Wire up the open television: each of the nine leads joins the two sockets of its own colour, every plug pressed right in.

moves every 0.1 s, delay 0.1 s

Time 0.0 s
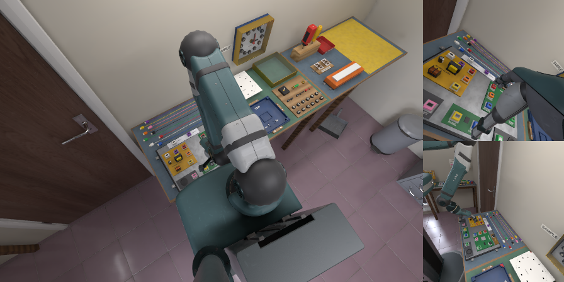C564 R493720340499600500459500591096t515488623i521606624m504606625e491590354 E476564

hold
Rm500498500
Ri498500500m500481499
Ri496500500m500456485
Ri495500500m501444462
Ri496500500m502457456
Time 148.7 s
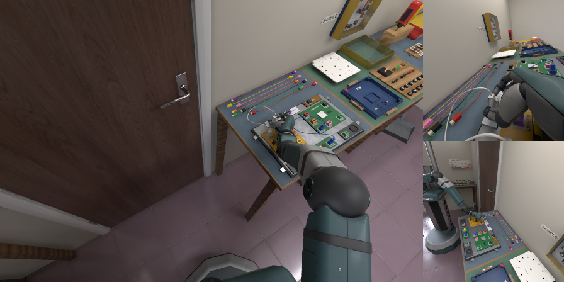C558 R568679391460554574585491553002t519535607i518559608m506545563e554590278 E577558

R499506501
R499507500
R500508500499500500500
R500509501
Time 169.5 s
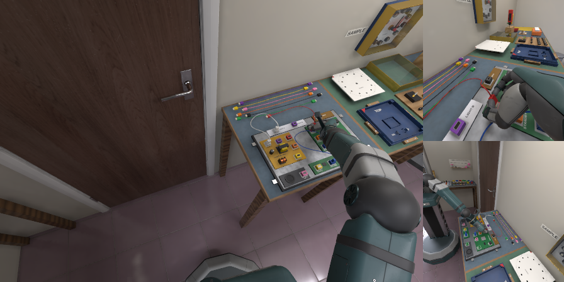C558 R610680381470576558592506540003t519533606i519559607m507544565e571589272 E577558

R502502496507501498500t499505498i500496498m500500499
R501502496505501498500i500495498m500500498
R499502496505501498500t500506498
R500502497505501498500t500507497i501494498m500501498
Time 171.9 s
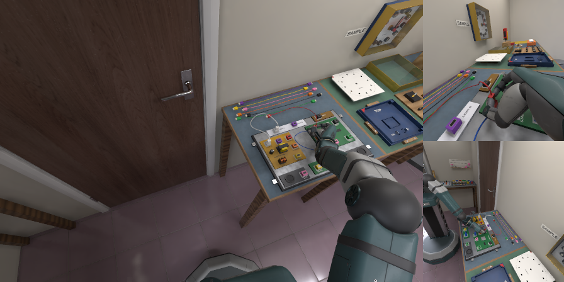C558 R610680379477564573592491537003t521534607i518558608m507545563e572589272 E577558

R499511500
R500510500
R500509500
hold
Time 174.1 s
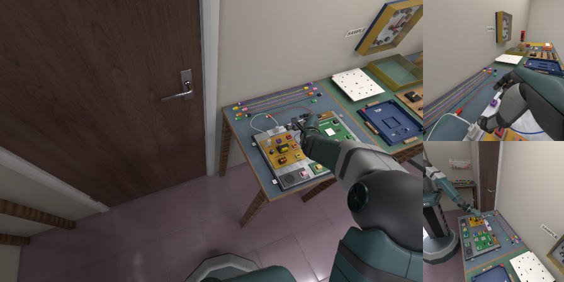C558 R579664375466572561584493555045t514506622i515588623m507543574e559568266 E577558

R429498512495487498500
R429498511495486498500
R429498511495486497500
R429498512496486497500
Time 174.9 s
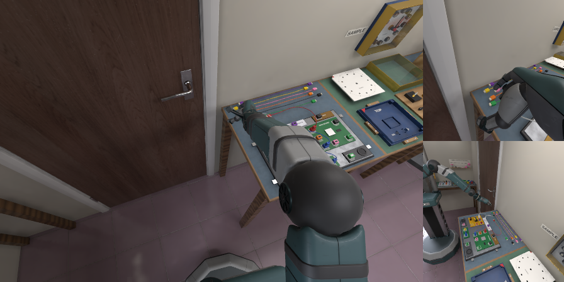C558 R516663385453583531553498585046t515505622i515588623m507543574e533571271 E577558

R442498509497489497500
R456498506498492498500
R471499504499495499500
R485500502
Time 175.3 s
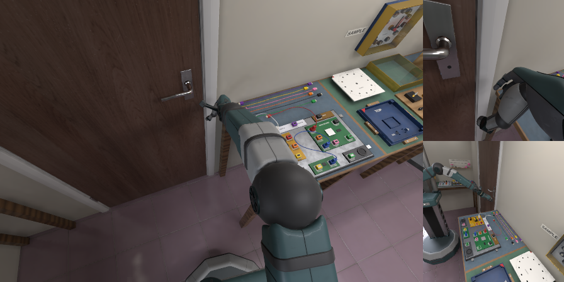C558 R498663387453585523543499590046t515505622i515588623m507543574e526575272 E577558

R495500500
R499500499500500500500
hold
hold
B505500500
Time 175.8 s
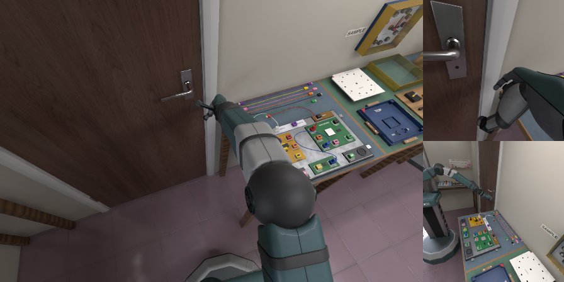C558 R495663387453585522542499591046t514505622i515588623m507543574e524576273 E577558

R501499500 B513500499
B523500498
B532500497
B540500496
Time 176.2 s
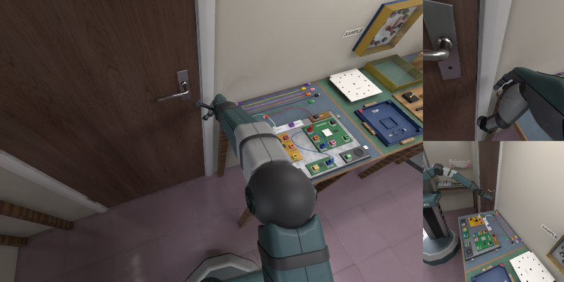C558 R496663387453585522542499591046t514505622i515588623m507543574e525576273 E577558

B547500496
B554500495
B561500495
B565499494
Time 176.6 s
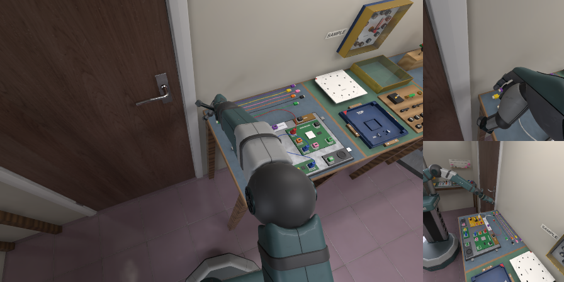C558 R496663387453585522542499591046t514505622i515588623m507543574e525576273 E577558

B568499494
B570500495
B571500496
B571500494
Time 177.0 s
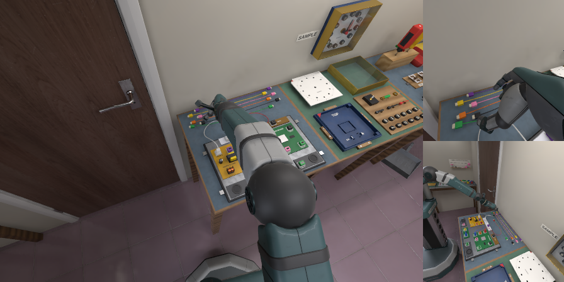C558 R496663387453585522542499591046t514505622i515588623m507543574e524576273 E577558

B569499494
B566500495
B561500496
B556500496
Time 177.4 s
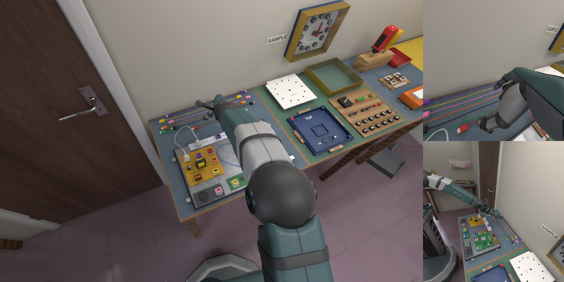C558 R495663387453585522542499591046t514505622i515588623m507543574e524576273 E577558

B550500495
B542500496
B534500497
B525500498
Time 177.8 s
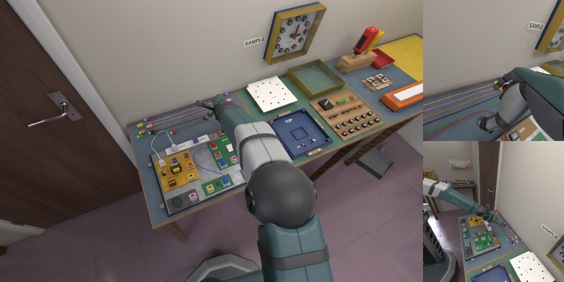C558 R495663387453585522542500591046t514505622i515588623m507543574e524576273 E577558

B515500499
B507500500
B506500504
B512500512
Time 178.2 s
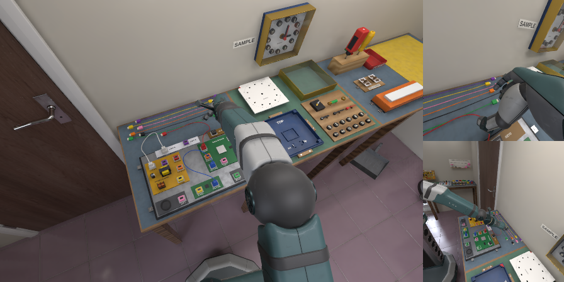C558 R495663387453585522542499591046t514505622i515588623m507543574e524576273 E577558

B523500522
R501500500 B533501530
R500500500 B542501538
B549502544
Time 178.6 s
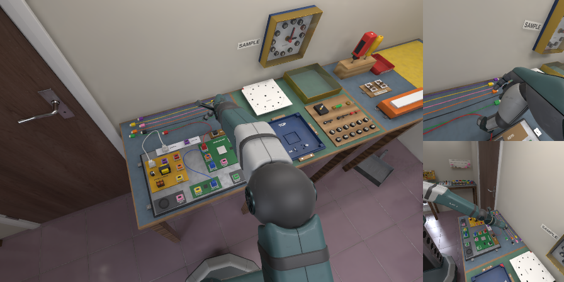C558 R496663387453585522542499591046t514505622i515588623m507543574e525576273 E577558

R500500500 B556502550
B561503555
R499500500 B565503559
B568504561
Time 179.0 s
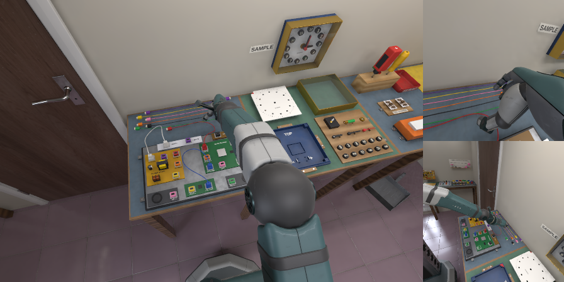C558 R495663387453585522542499591046t514505622i515588623m507543574e526576274 E577558

B570504562
B571504563
B569504561
B566504559
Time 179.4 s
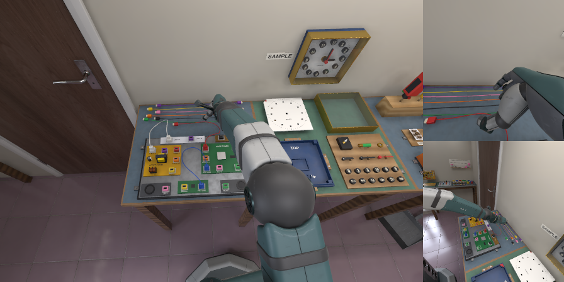C558 R495663387452585522541499591046t514505622i515588623m507543574e524576273 E577558

B562503555
B557503550
B551503545
R500500499 B543502538
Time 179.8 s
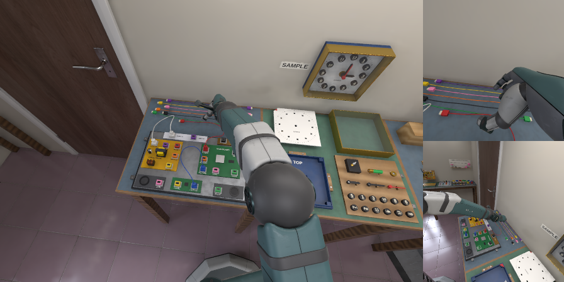C558 R495663387452585522542500591046t514505622i515588623m507543574e524576273 E577558

B535501529
B526501522
R500499500 B516501515
R500500500 B506501506
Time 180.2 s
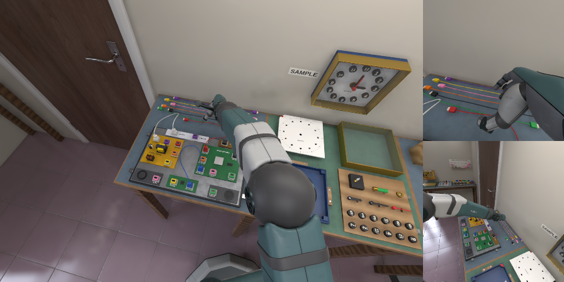C558 R495663387452585522542500591046t514505622i515588623m507543574e524576273 E577558

R500500500
hold
hold
hold
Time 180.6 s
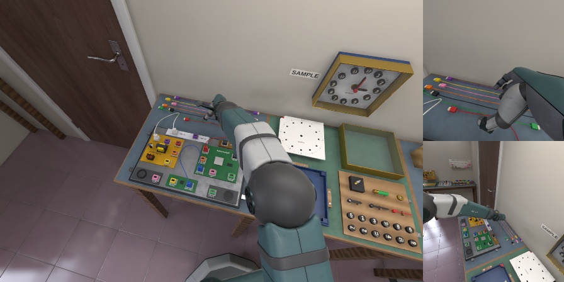C558 R495663387453585522542499591046t514505622i515588623m507543574e525576273 E577558

R487505501498499500500 B500500500
R472511503495497500500
R459518505492496500500
R453521505491496500500
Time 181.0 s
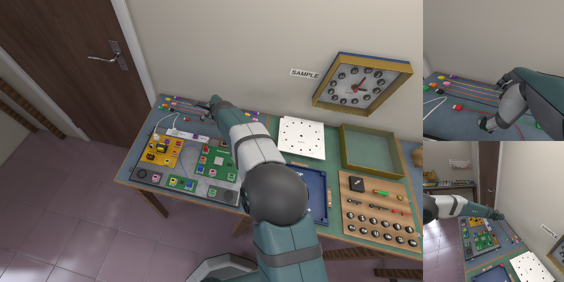C558 R490665388452586518540503592046t514505622i515588623m507543574e522580274 E577558

R452522505491496500500
R457522504493496500500
R473524502496498500500
R488523501
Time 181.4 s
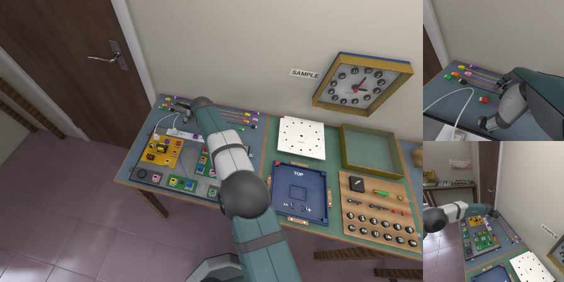C558 R471675389452588504534515593046t514505622i515588623m507543574e514600278 E577558

R497518500500500500500
R499513500
R499507498
R499503495
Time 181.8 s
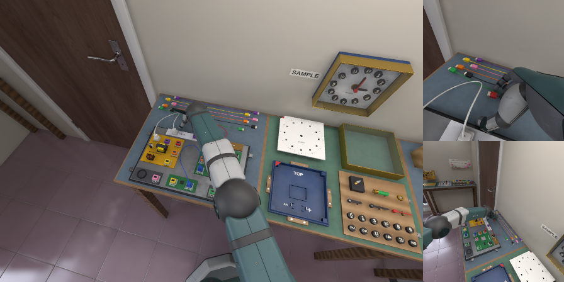C558 R468683389452588502534516593046t514505622i515588623m507543574e512611279 E577558

R498499490500499500500
R498497487t500502498i500496495
R499492492t501507491i501488485
R501489498501499499500t500508485
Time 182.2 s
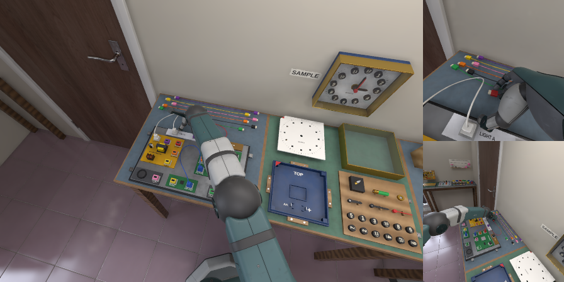C558 R467683386452588502533516593041t515509622i515587622m507543574e512603278 E577558

R505490503503498498500t501510486i501491490
R509495505504497497500t501509492i501491497
R511498506505496497500t501508497i501489499
R511498507505496497500t502510499i501495500
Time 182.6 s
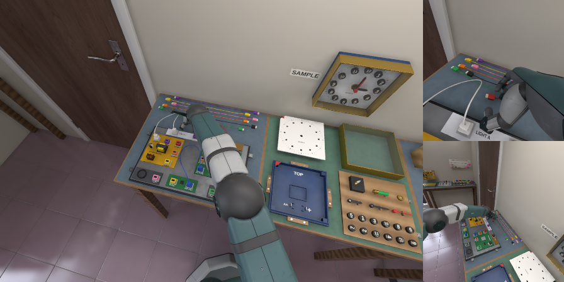C558 R469680387454589504530512595025t516519607i516574608m507543574e512600278 E577558

R511499507505496496500t501508500i501495500
R510499507505496496500t500502499i501495498m500500499
R509499505505497497500t499496500i500498500m499500500
R507499504504498498500t500499500
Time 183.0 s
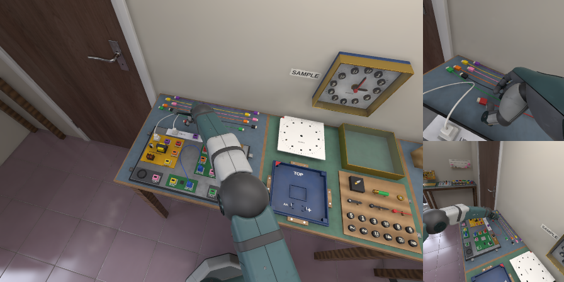C558 R474680390458591507525503597011t517528607i518565607m507543574e514600278 E577558

Rt500502500i500499501m500500501
Rt501510497i502490496m500500498
R501500500t501502500i500501500m500500501
Ri499503501
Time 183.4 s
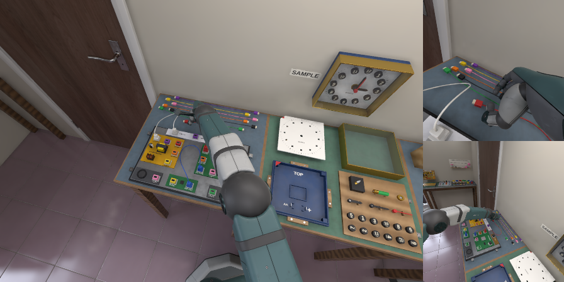C558 R475680391460591510523500597009t517529606i518562607m506543574e515599278 E577558

hold
hold
R500496499
R501492499t499500500
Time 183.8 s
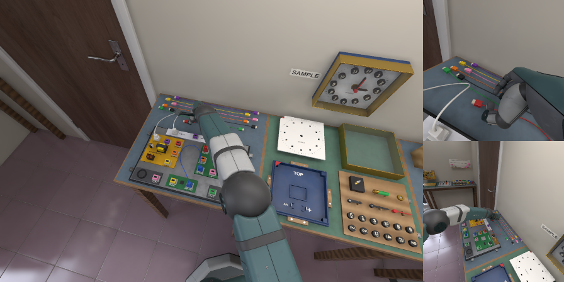C558 R476680391460591510523500597011t518529607i517565608m506543575e515599278 E577558

R504483499
R507475500500501500500
R512469502500502501500
R516470504500503501500
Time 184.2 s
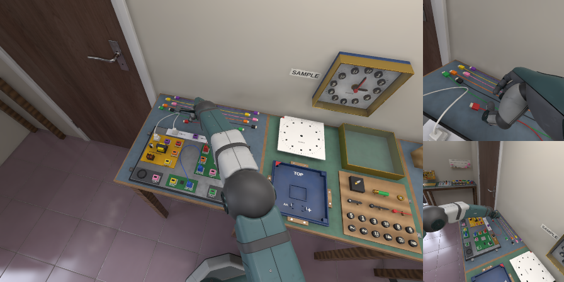C558 R477673391460591510524500597011t517529607i517565608m506543575e516594277 E577558

R517478505500504501500
R514487505501503501500
R509493504501502501500
hold
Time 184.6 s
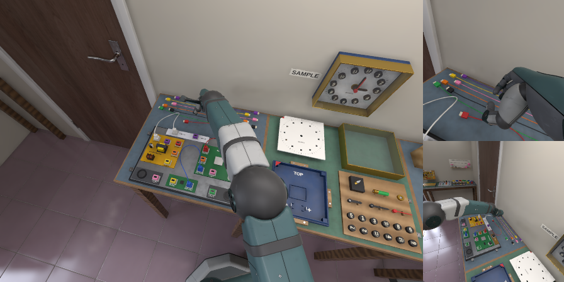C558 R483664393459590513528499596011t517529607i517565608m506543575e519588277 E577558

hold
hold
B504500504
B516500515
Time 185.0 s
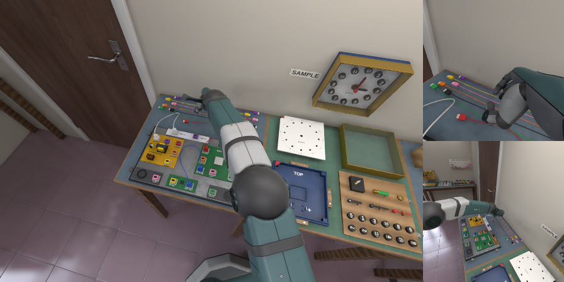C558 R484663393459590513529499596011t517529607i517565608m506543575e520588277 E577558

B533501530
R501500500 B545502541
B549502544
R498500499 B546501540
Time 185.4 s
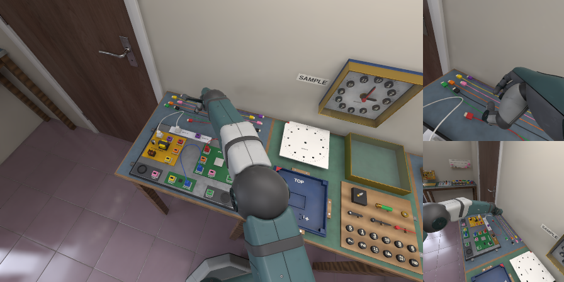C558 R484663393458590513529499596011t517529607i517565608m506543575e518588276 E577558

B535501530
R500500500 B518500517
R500500500
hold
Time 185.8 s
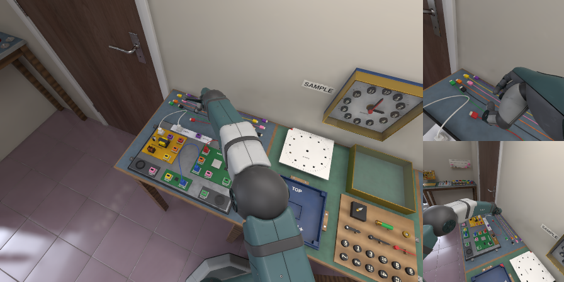C558 R484663393458590513529499596011t517529607i517565608m506543575e519588276 E577558

hold
hold
hold
hold
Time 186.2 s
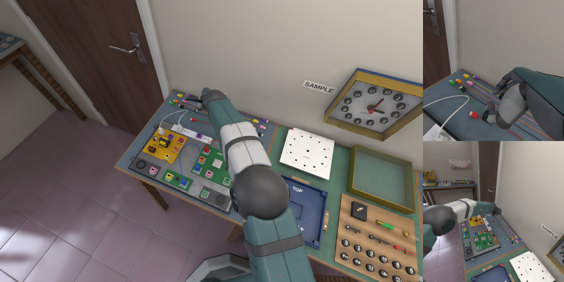C558 R484663393458590513529499596011t517529607i517565608m506543575e520588277 E577558

hold
hold
R497511500
R493523501500499500500
R488538502
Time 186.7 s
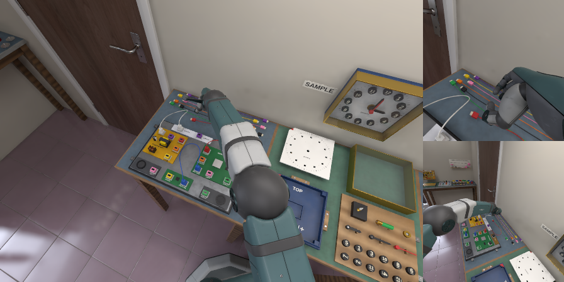C558 R484665394458590513529499596011t517529607i517565608m506543575e519589277 E577558

R486547503500498500500
R489546502
R494537501
R497526500
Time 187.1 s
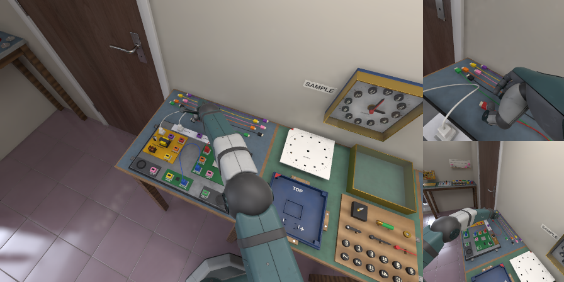C558 R479684394458590512527500596011t517529607i517565608m506543575e517608280 E577558

R499518500
R500511500500500500500
R500506499
R500504499
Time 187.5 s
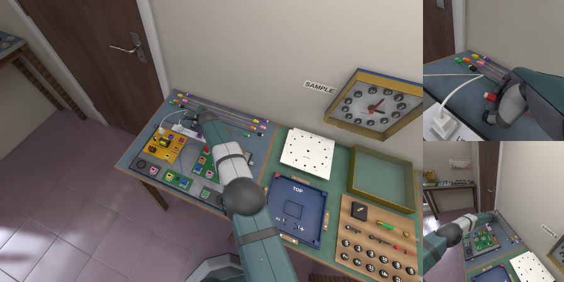C558 R478691395458590512527499596011t517529606i517565608m506543575e516613280 E577558

hold
Ri500499500
hold
Rt500505501i501495500
hold
Ri501495500
Ri500495500
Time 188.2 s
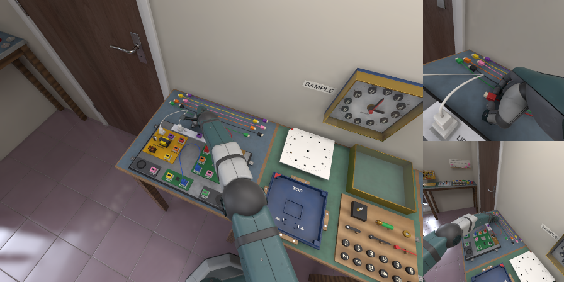C558 R478691395458590512527499596007t518531606i518562608m506543575e516613280 E577558

Ri500495500
Rt499502500i500495500
Rt501508496i502491495m500500498
Rt502518490i504483489m500500497
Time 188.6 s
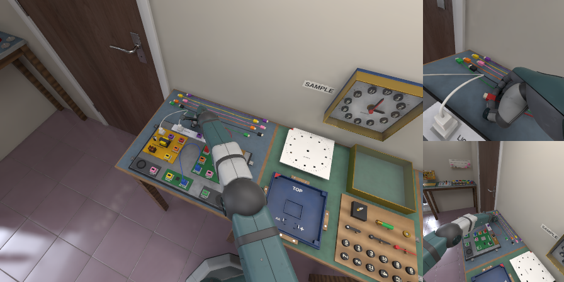C558 R478691395458590512527499596004t518532607i518558609m506543575e516613280 E577558

Rt503525484i506477482m500500497
Ri505477483m500500497
Rm500500497
Rt502525483m500500497
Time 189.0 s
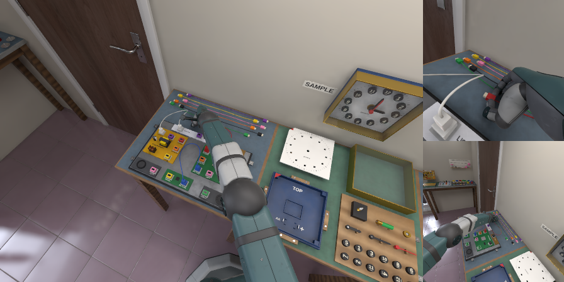C558 R478691395458590512527499596002t519533607i518558608m506543571e516613280 E577558

R500503500m500500497
R500501500
R501498499i505476482m500500497
R502490498500499499500
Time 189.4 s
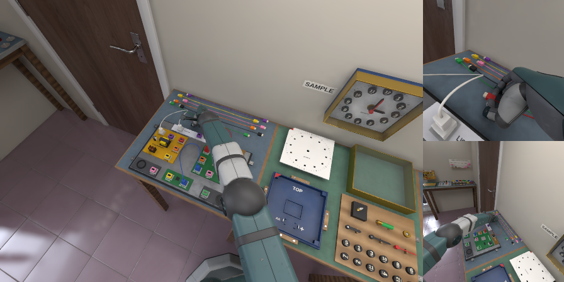C558 R478691395458590512527499596002t520534607i519558608m506543568e516613280 E577558

R503479497501498498500t501524484i505476483m500500497
R504468493502493493500t501521487i504479486m500500497
R504462488504487487500t500517490i503483489
R499465483507479481500t500514492i503485491m500501497
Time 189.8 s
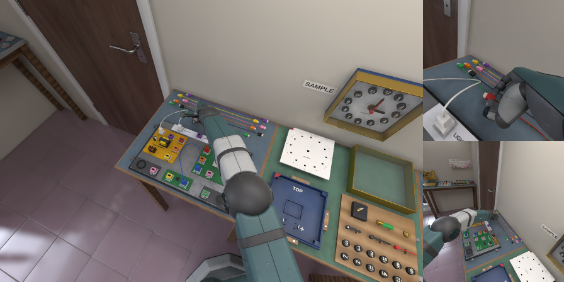C558 R480681393464593512519495598002t519534607i519557609m506543564e517603279 E577558

R492472478509472476500t500513492i503486491
R485481475510467471500m500502499
R481488473512464469500
R479492471513463468500i503487492
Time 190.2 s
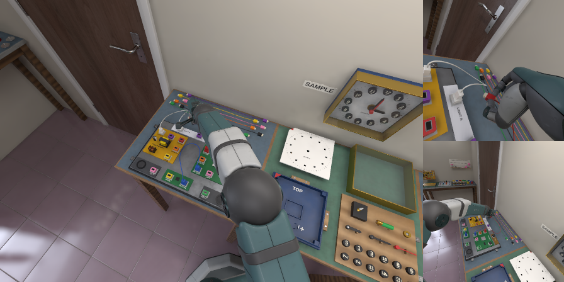C558 R477671383494598517473482595003t519533607i518557609m506545562e515585274 E577558

R480493471514463467500
R480493471514463468500
R481494472514466469500
R486495478512473476500
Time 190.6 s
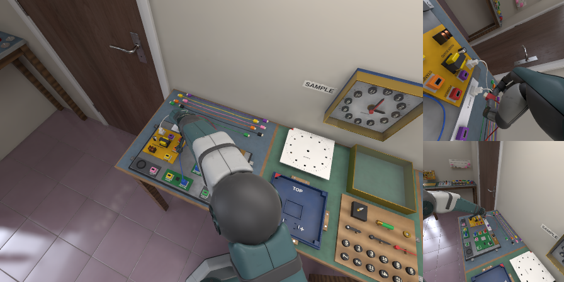C558 R470667372523588542422491562003t519533607i518557609m506546562e511574268 E577558

R490497485508482484500t500513493
R495499492504491492500
R498500497501497497500
hold
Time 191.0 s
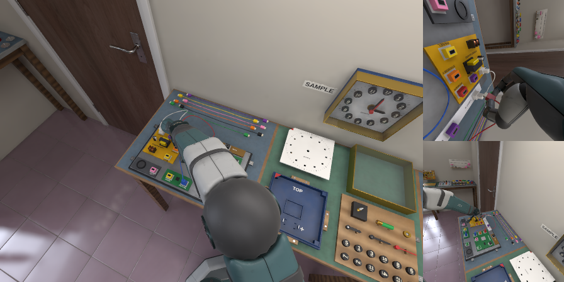C558 R467666367529577557409503542003t519533607i518557609m506546562e508569264 E577558

R500500500
hold
hold
hold
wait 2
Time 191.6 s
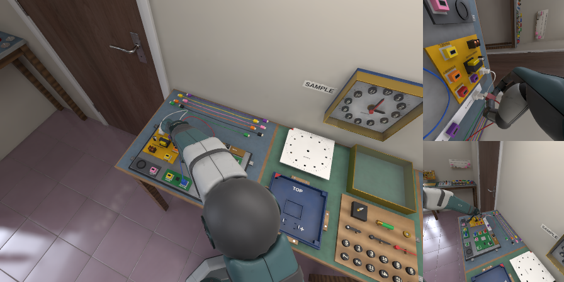C558 R467666367529577557409503542003t519533607i518557609m506546562e508569264 E577558

hold
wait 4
R501504500498500500500t500512494i502488492
R501510501496501499500t500510495i502490494
R501516502494501498500t500508496i502491495
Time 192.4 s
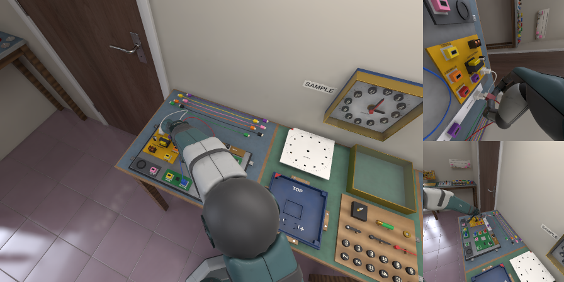C558 R467667367530578555409504542003t519533607i518557609m506546562e508570264 E577558

R501521501492501498500t500507497i502492496
R501518501493501498500t500506497i502493496
R501513500495501498500i501494496
R500506500497501499500t500505498m500500501
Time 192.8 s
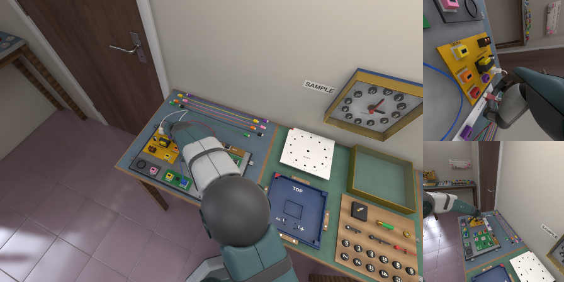C558 R468675368533582547410511543003t519533607i519557609m506546562e507575267 E577558

R500502500i500494497m500499501
R500500500500500500500t500504498m500499502
hold
Ri501495497
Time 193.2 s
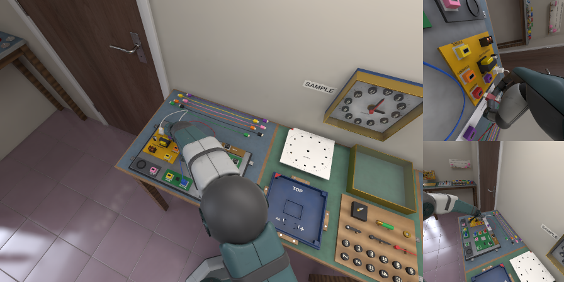C558 R468676368533583545411513543003t518533607i518557609m506545563e507577268 E577558

R500501498m500500501
R500504497m500500501
R500505498
R500505499m500500501
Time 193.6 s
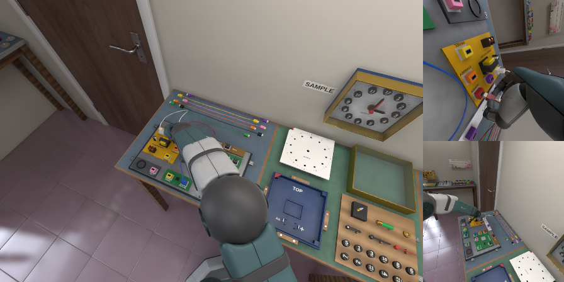C558 R468677367533583545410513543003t518533607i518558609m506545565e507577268 E577558

R500504501
R500503504
R499501504504500501500
R497501501508499502500
